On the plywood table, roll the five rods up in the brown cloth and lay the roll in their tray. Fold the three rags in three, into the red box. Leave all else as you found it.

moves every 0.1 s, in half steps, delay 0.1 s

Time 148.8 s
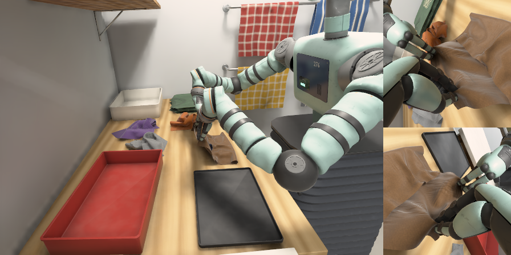C526 R504595461475597497512500401000t512532605i518540605m505541606e556575534 L507595430475597496512499401000t513463602i519455604m504455604e556575350

R526486501498500506500 L525486503499500509500
R528488502500500507500e516510509 L528488502499500509500t503480490
R528488502499500509500 L528488502500500507500
R528488502499500509500 L528488502500500507500m500507497
R525488503500500507500 L528488502499500509500
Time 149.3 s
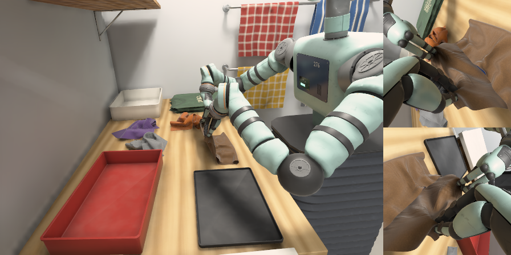C526 R511591461467594496511499401000t512532605i518540605m505541606e561577538 L514592430467594496512500401000t513463602i519455604m504455604e557576348

R520490502500500507500 L520490502
R516494501 L514494500499502504500e505508503
L509496501
R503496499
hold
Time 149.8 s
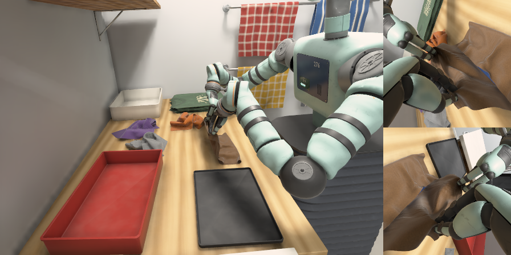C526 R515590462464593495511500401000t512532605i518540605m505541606e564578541 L517591431463593495512500401000t513463603i519455604m504456604e559577348

hold
hold
hold
hold
hold
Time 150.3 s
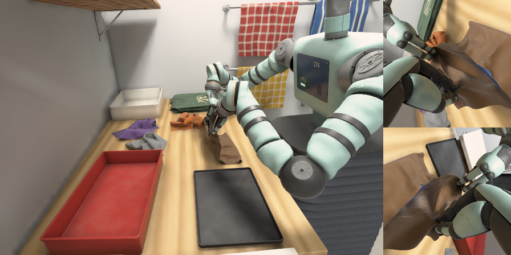C526 R515590462464593495511500401000t512532605i518540605m505541606e564578541 L517591431463593495512500401000t513463603i519455604m504456604e559577348

hold
hold
hold
hold
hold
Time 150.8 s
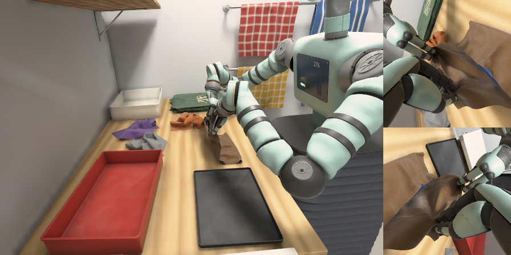C526 R515590462464593495511500401000t512532605i518540605m505541606e564578541 L517591431463593495512500401000t513463603i519455604m504456604e559577348

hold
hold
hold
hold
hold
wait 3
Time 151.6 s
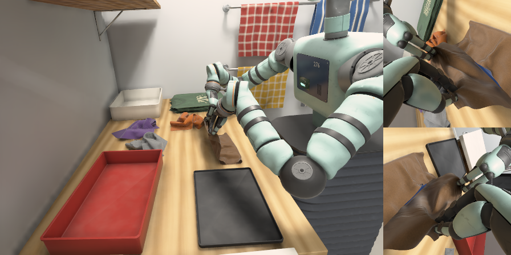C526 R515590462464593495511500401000t512532605i518540605m505541606e564578541 L517591431463593495512500401000t513463603i519455604m504456604e559577348

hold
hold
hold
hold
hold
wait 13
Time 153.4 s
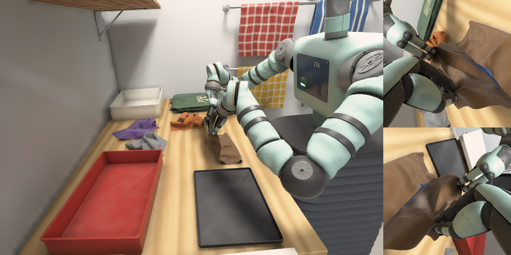C526 R515590462464593495511500401000t512532605i518540605m505541606e564578541 L517591431463593495512500401000t513463603i519455604m504456604e559577348

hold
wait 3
R508498498499500504500 L508498498501498503500
R514500500500500507500 L514498500498498506500
R522502500499498509500 L520500502499500509500
R525504503500498510500 L525502503500500510500
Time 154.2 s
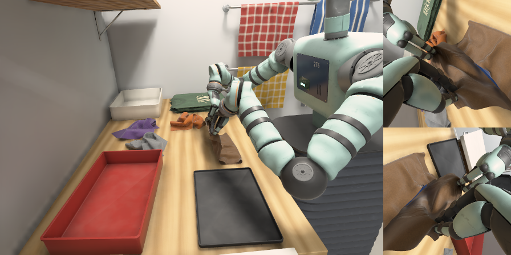C526 R516591462460592495512500401000t512532605i518540605m505541606e565579541 L519591431460592494512499401000t513463603i519455604m504456604e559578348

R528504502500500510500 L528502502499500509500
R528502502499500512500 L528502502498500510500
R526502501498500510500e534522499 L526502501499500512500
R526504501498500510500 L528504502500500510500
R528506502499500512500 L527504504498500510500
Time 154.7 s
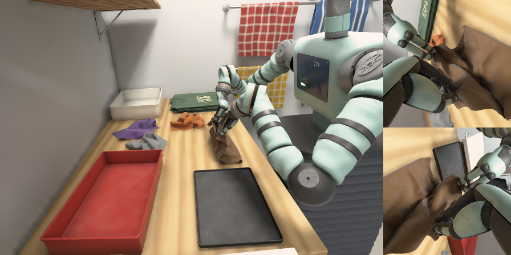C526 R523592463451587494512499401000t512532605i518540605m505541606e574583543 L526592432451587494513500401000t513463603i519455604m504456604e564582347

R525508503500498510500 L525506503498500510500
R523510502499500509500 L523508502499500509500
R523510502499500509500 L523512502499500509500
R523510502500500510500 L523512502499500509500
R520512502500500510500 L523512502499500509500
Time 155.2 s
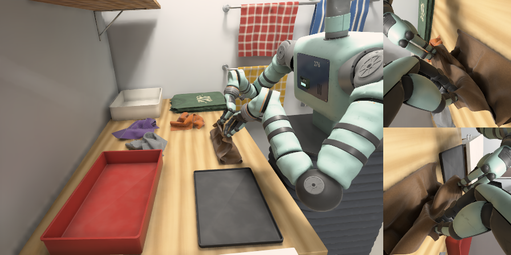C526 R529595464443582493512500401000t512532605i518540605m505541606e584588544 L532595433443582492513500401000t513463603i519455604m504456604e569587348

R520512502499500509500 L523512502499500509500
R522512500499500509500e552530480 L520514502499500509500
R519510494498498510500e585580405 L519514501499500509500
R518514498499500509500e616606318 L520514502499500509500
R515516503502502508500e616580259 L520516499500500507500
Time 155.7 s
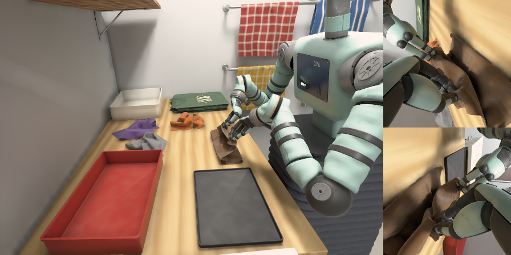C526 R534599464436576491513499401000t512532605i518540605m505541606e601599535 L537599433437577491513499401000t513463603i519455604m504456604e575591347

R518520503503502507500e593530250 L517516500500500507500
R520522502502502504500e564496340 L514518500500500507500
R518520503502500504500e544490448 L514518500499500504500
R512514504499500504500e529494496 L512514504499500504500
R509508504501502503500e520498509 L509508504
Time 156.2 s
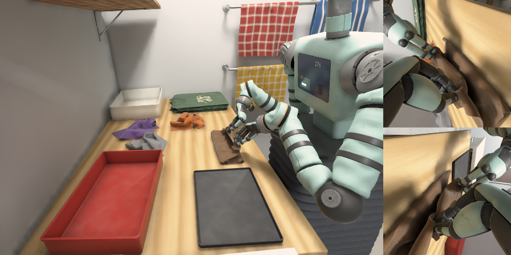C526 R538605464431572491513500401000t512532605i518540605m505541606e624607489 L541605433432573491513500401000t513463602i519455604m504456604e581595347

Re509498508 L506502502t503480490
hold
R501498498
hold
hold
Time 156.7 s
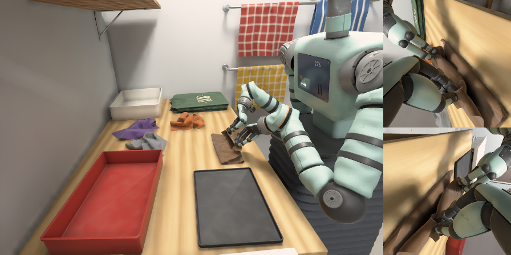C526 R539606465431572492512501401000t512532605i518540605m505541606e627607490 L542606434432572491513500401000t513463603i519455604m504456604e583595346

hold
hold
R502498501498500499500t504528487i498484492m499491495e495504514
R499500504499500497500t502511497i500500499m499506501e489506526
R498502506501500496500t500479502i501530504m499530503e486504531 L502498501499500502500
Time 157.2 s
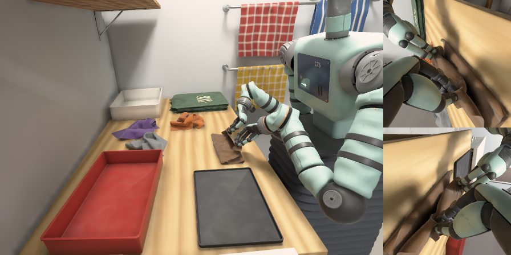C526 R539606465432572492512500401000t512532605i518540605m506541606e627607492 L542606434432572491513500401000t513463603i519455604m504456604e583595346

R498500506502500494500t501459499i501546500m498542501e486502531
R501500506501500496500t501456497i499540498m498538498e486500531
R501500506499500494500t501473496i499524495e487502533
R499500504499500494500t500489497m499510497e486500531
R498500506501500496500i500506498e486498531
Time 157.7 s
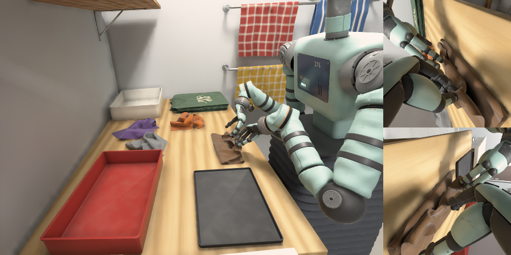C526 R538607466436576492512500401081t513491604i518584606m504587606e623608500 L542606434431572491513500401000t513463603i519455604m504456604e583596347

R498500506501500496500e485498529
R499502504501500496500m500501500e486500527
R501500503e490500518
Re495500507
hold
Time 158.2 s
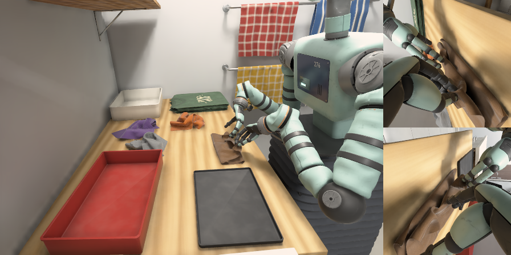C526 R538608468438578492512500401081t513489603i518587605m504590605e620608508 L542606434431572491513500401000t513463603i519455604m504456604e583596347

hold
hold
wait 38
R497490498500498493500 L499496497504504498500
R492482497501498484500e440496544 L498494496507506493500
R488474496503500475500e414488565 L498492496512508489500
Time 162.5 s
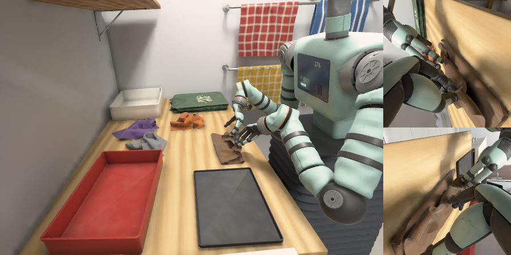C526 R537607467442581492513499401081t513489603i518587605m504590605e618608509 L542605433432573494511501401000t513463603i519455604m504456604e582595345

R482470497503500471500e395480564 L496492495515510489500
R481470496503500471500 L495492494514512487500
R481472492503502471500 L495490494514512487500t503479489
R486478493502510477500 L498492496511508491500
R492486494500518483500 L499494497509504494500
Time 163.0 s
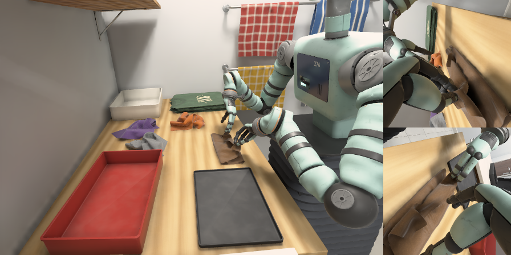C526 R533600466465594496510500401081t513489603i518587605m504590605e591602524 L540604433441580509502513401000t513463603i519455604m504456604e579587337

R495490494497524486500e483498493 L501494498505502496500
R496492492496528488500e491502489 L501496498504502498500
R496494492496528488500e491502492 L501496498505502496500
R495494494496528488500e488500492 L501496498503502495500
R495494494496528488500e488500492 L498496499502502497500
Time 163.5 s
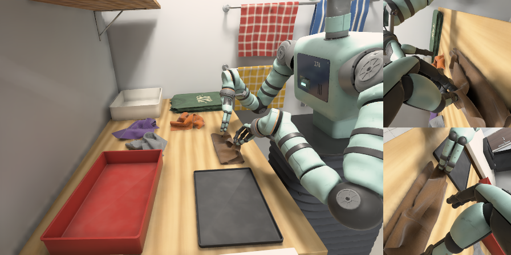C526 R531599464478598501486498401081t513489603i518587605m504590605e585600524 L540603432445582515501518402000t513463603i519455604m504456604e579585334

R496494492498526489500e490500490 L500496500504502498500
R496496492498526489500 L500496500504502498500
R496496492498528489500 L501496498503502495500
R493496493496528488500 L499496497503502495500
R493496493497528486500 L498496499504502498500
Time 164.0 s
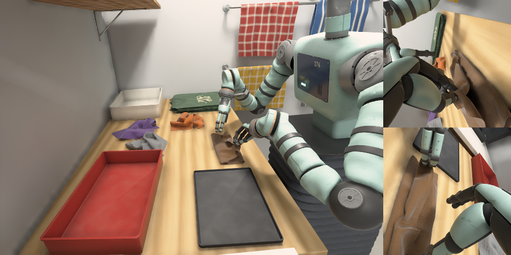C526 R530598462490599503459499409081t513489603i518587605m504590605e582600522 L540603432448584518500521402000t513463603i519455604m504456604e578583332

R495496494499528487500e485498490 L500496500504502498500
R495494494498526489500e487500486 L500496500505502496500
R496494492496526488500
R496496492496528488500 L501496498502502497500
R495496494498528489500 L500494500503502495500
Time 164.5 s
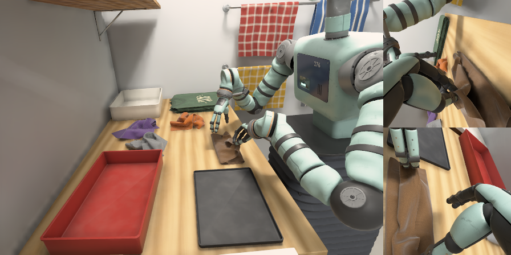C526 R528598460504600501437503423081t513489603i518587605m504590605e578599520 L539603432451584522499525403000t513463603i519455604m504456604e578581331

R495496494498528489500 L498494499505502496500
R495496494496528488500 L498496499504502498500
R495496494496526488500e486498488 L500496500504502498500
R495496494498526489500e485496487 L501496498502502497500
R495494494498528489500e482494490 L501496498502502497500
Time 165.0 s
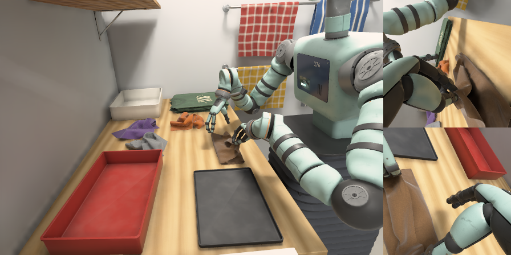C526 R526598458516599496419510442081t513489603i518587605m504590605e574598519 L539602432454585526498528404000t513463603i519455604m504456604e577579329

R495496494497528486500 L500496500505502496500
R496496492497526486500 L500496500
R496496495498526489500 L500496500502500497500
R496496495498528489500 L500496500503502495500
R497496493496528488500e487494494 L500496500505502496500
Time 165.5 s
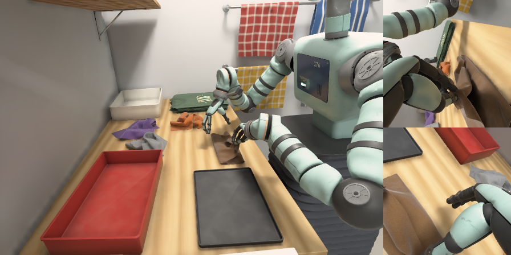C526 R524597456526596488409520465081t513489603i518587605m504590605e569596518 L538602432458586529498531405000t513463603i519455604m504456604e576578328

R498498496496528488500 L498496499504502498500
R501498496498528489500 L500496500504502498500
R502500494498526489500 L500496500502502497500
R509506487492518497500
R519514476487508505500e544536472 L503496499501500498500
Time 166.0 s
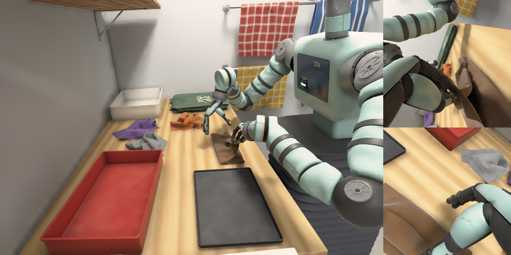C526 R524598454532592478405530489081t513489603i518587605m504590605e565593518 L538602432461586533497534406000t513463603i519455604m504456604e575575326

R527518475485504507500e559542471
R530518477487504508500 Le503506502
R524516483490504508500 L502498501
R517510490493502507500
R508504496
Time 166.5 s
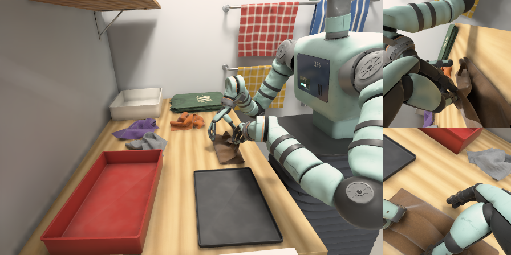C526 R530603447524591466403522490081t513489603i518587605m504590605e578602512 L538602432461586533497535406000t513463603i519455604m504456604e576576326

hold
hold
hold
hold
hold
L502498501
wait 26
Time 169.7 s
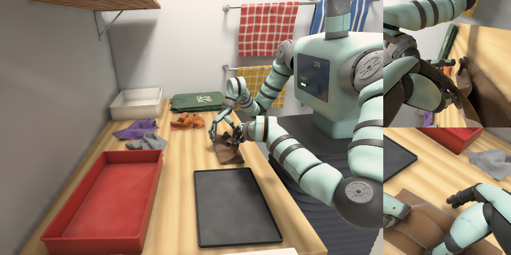C526 R531603447523591465403521490081t513489603i518588605m504590605e580603512 L538602432461586533497535406000t513463603i519455604m504456604e576576327

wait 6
R502498501
R502502501
R502506501
R501512503
R499516502
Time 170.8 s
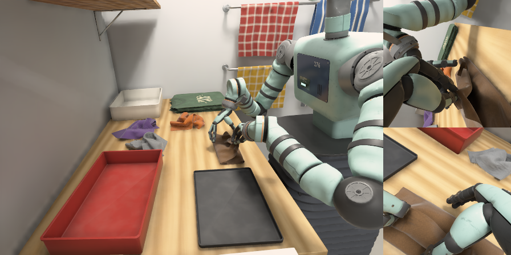C526 R530605447523591465403521490081t513489603i518588605m504590605e581603513 L538602432461586533497535406000t513463603i519455604m504456604e576576327

R500518500
R503518499501500503500
R504518501499500504500
R506516502498500506500 L503498502
R508512503499500509500
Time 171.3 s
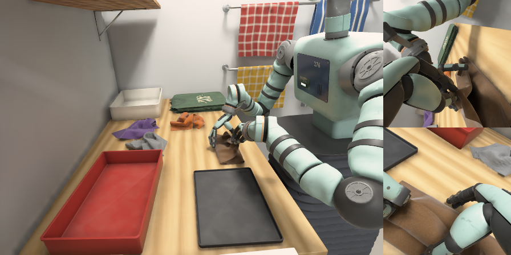C526 R530611447522591465402519489081t513489603i518588605m504590605e585604514 L538602432461586533497535406000t513463603i519455604m504456604e576576327

R509510501498500510500
R507506500498500513500
R507504500498500513500
R509504501498500513500
R508504503498500513500
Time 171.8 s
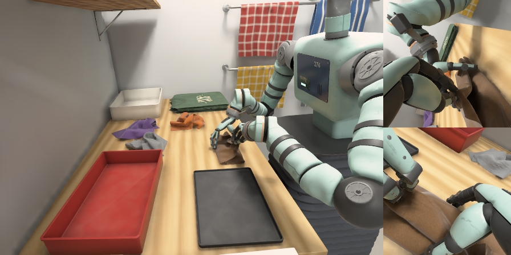C526 R532614447511592464401508489081t513489603i518588605m504590605e591605518 L538602432461586533497535406000t513463603i519455604m504456604e576576327

R507502500498500510500
R504502501499500509500
hold
hold
hold
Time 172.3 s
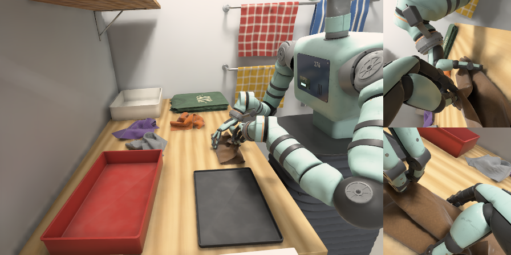C526 R532615448504593463401500489081t513489603i518588605m504590605e596605521 L538602432461586533497535406000t513463603i519455604m504456604e576576327

hold
Rt500511501i500494500m500494500 L503496499
R503496499t500516501i500489500m500488500 L504494501
Rt500515501i500488500m500487500 L506494502
R503498499t500506501i500486500m500487500 L507494500
R503502499t499511501i500493502m500495501 L507494500
R504504498m500496501 L506494502
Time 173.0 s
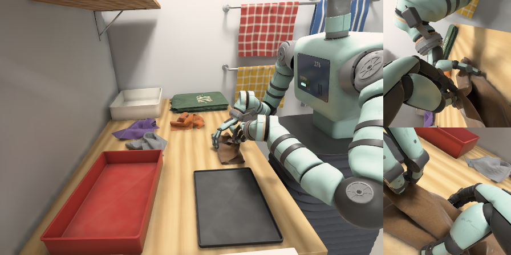C526 R533614447504593462401500489072t514497604i518580604m504583605e596605520 L539601432461586533497535406000t513463603i519455604m504456604e576576327

Ri499495501 L506494502
Rt499511501 L504494501
L506494499
R504504498 L507494500
L506494502
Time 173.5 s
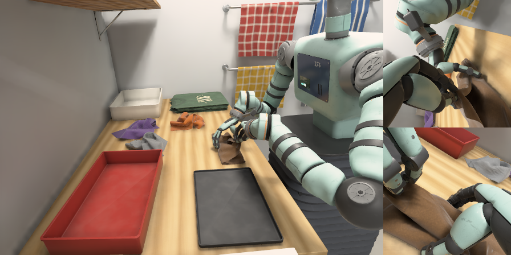C526 R533614447504593462401500489072t513498604i518580605m504584605e596605520 L540600432461586533497535406000t513463603i519455604m504456604e577576326

Rt500511501 L504494501
R503504499501502498500 L504494501
R506504499 L507494500
L507494500
R504504498500500500500 L504494501
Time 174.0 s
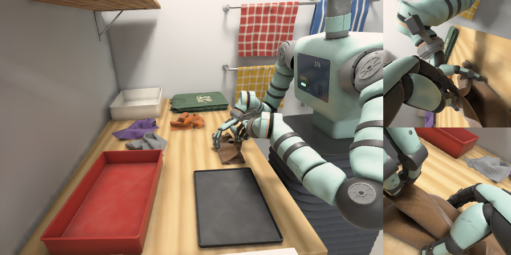C526 R533614447504593463401500490071t513498604i518580605m504584605e596605520 L541599432461586533497535406000t513463603i519455604m504456604e577576326

hold
hold
hold
hold
L503498499
